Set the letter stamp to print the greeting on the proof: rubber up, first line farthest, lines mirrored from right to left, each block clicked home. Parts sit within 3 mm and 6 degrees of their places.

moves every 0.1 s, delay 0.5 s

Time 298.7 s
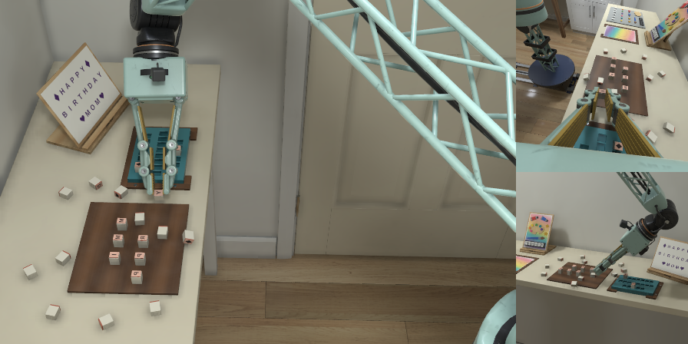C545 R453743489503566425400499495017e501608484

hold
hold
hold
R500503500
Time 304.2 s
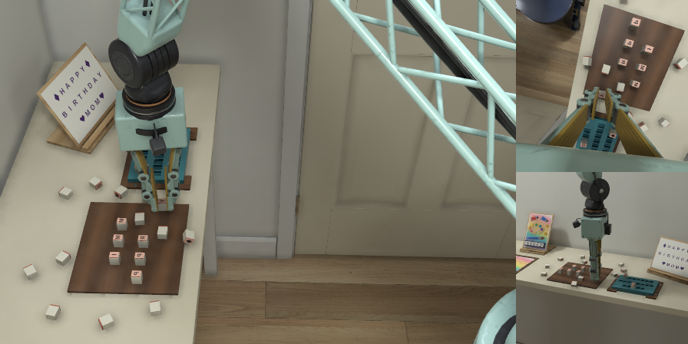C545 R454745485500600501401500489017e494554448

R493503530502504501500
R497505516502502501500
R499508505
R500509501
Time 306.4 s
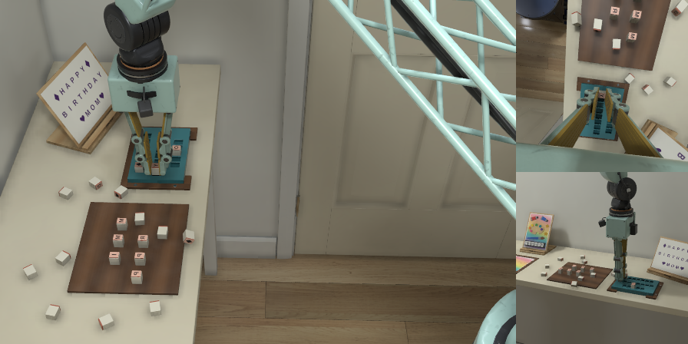C545 R448746508500600501400500502017e495565459

hold
R500500500499500500510
R500500500500500500505
hold
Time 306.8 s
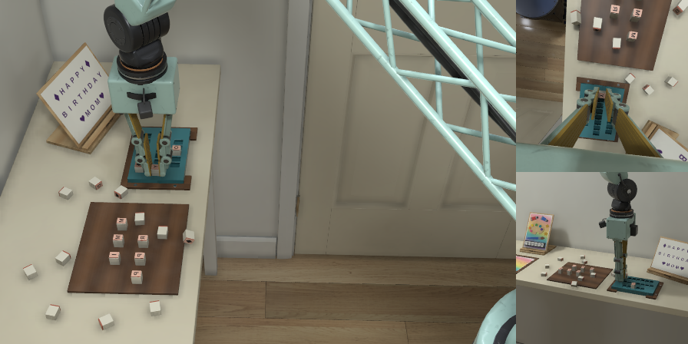C545 R448747508500600501400500502017e495565459

hold
R500499500
R500495500
R500491500500500500490
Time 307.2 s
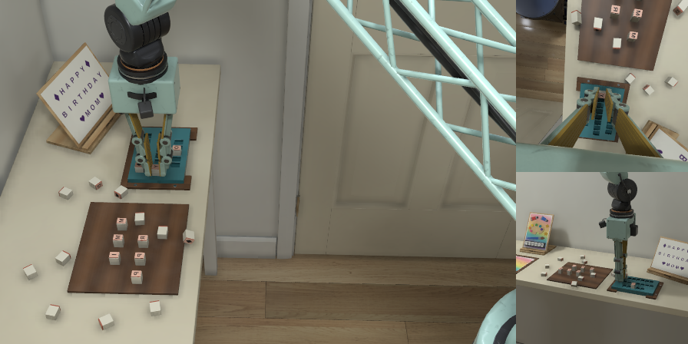C545 R448747509500600500400500501017e496566459

R500490501
R499492501
R499496501
R500498500500500500492
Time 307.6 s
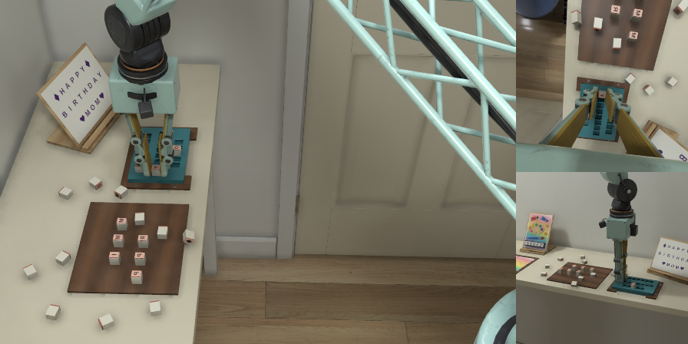C545 R448747508500600501400500501022e496565459

hold
R500500500
hold
R500501500
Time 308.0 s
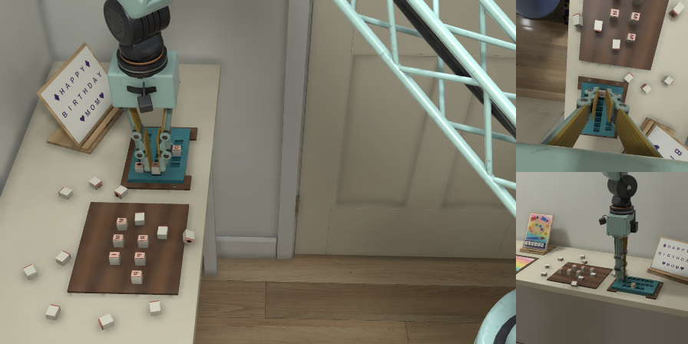C545 R448743509500600501400500501017e497563458

R500504500
R500508500
R500512500
R500512500
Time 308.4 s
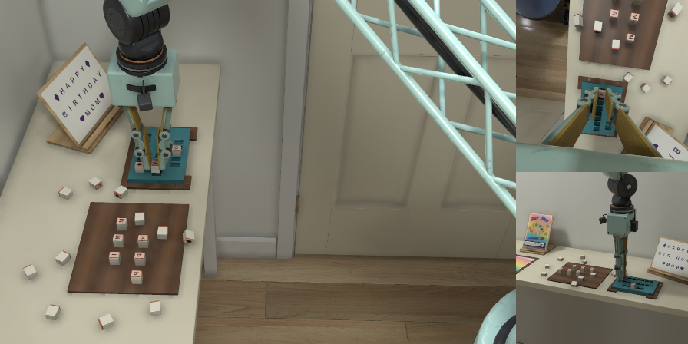C545 R448743509500600501400500502017e497563458

R500516501
R501519501
hold
R501510500
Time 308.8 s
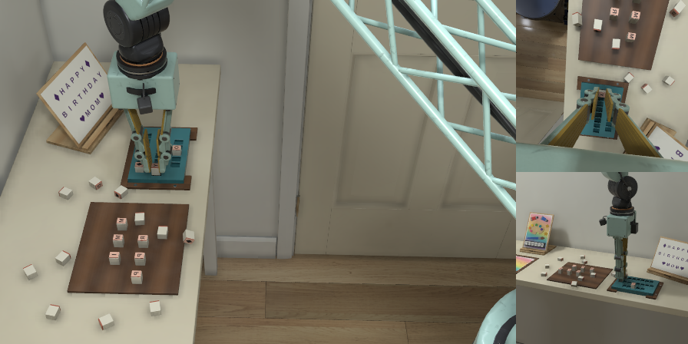C545 R448745509500600501400500501017e496564459

hold
hold
R500503500
R500497499
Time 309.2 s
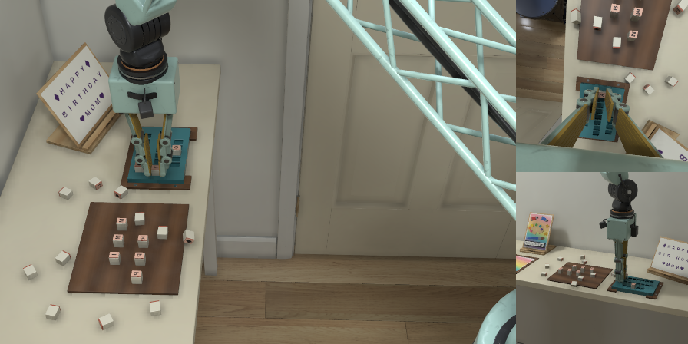C545 R448747509499600500400499501017e495566460

R500491497
R498486492
R493489474
R488494458500500500504
R487497450
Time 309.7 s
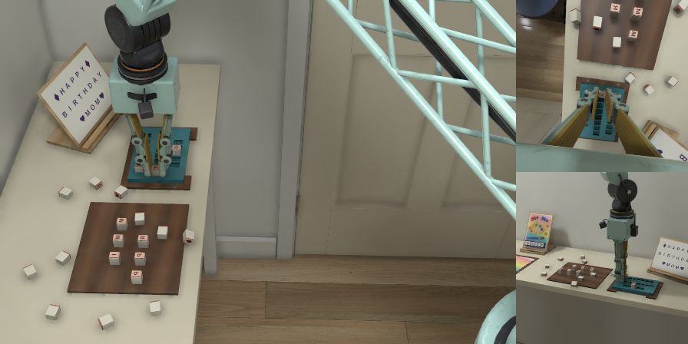C545 R448747509500600501400500501017e495566459

R487498448500500499510
R486498449
R486499449
R487500449
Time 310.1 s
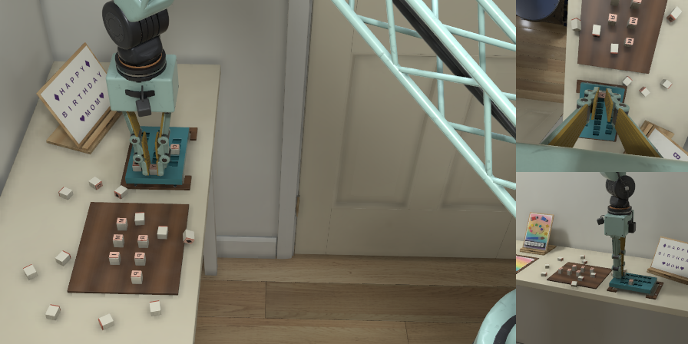C545 R446744502499600500400499502017e493561453

R488501451
R491501464
R495502480
R498504492
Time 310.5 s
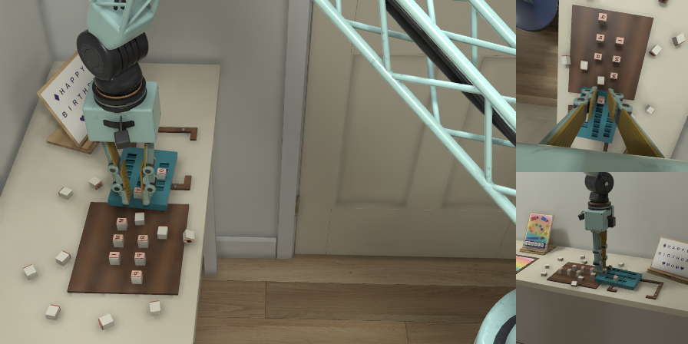C545 R440743479500600502400500502027e486556440

R499505498
hold
hold
hold
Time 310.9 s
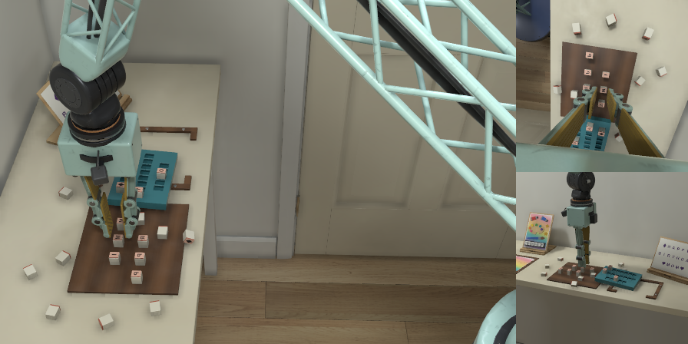C545 R436743462500600502400500502027e480554430

hold
R501504500
R501507500
R500509500
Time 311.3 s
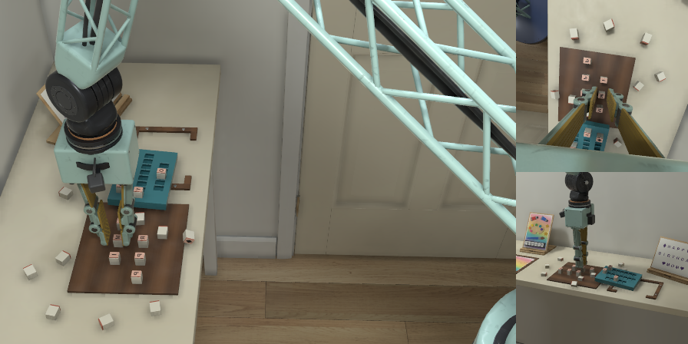C545 R435745461500600500400500502027e480555431

R500508500
R500506500
hold
R499501500
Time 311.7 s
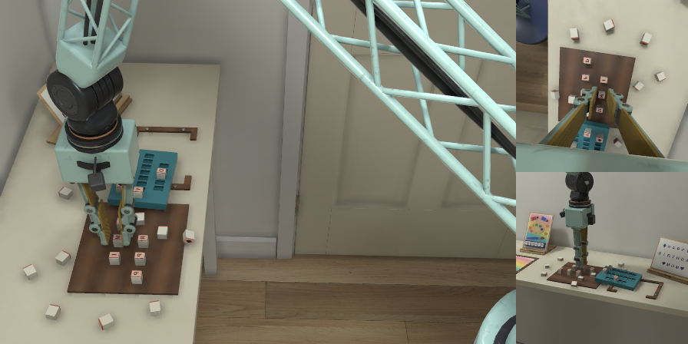C545 R435745461500600500400500502027e480555431

R500500500500499500482
hold
hold
hold
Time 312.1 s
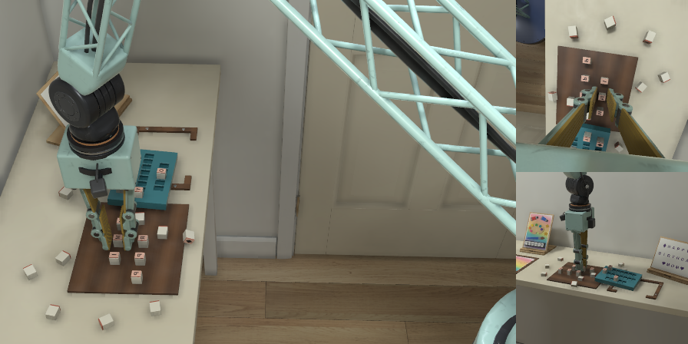C545 R436749461500600500400500502027e479558432

hold
hold
R499499500
R499494500
